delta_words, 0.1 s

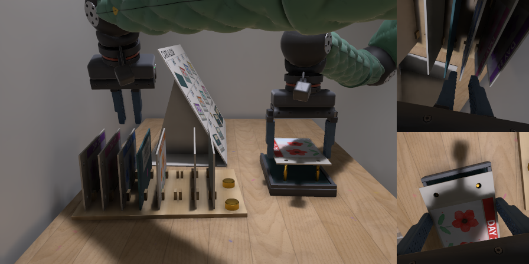R 195 223 663, 0 100 0, -100 0 6, 99. L -134 150 669, 0 93 37, -100 0 -1, 20. Base. Camera 1092, 0 26 96, 100 1 0

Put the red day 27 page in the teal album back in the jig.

R right 1 down 1 away 1 close 14 L down 8 B500500500
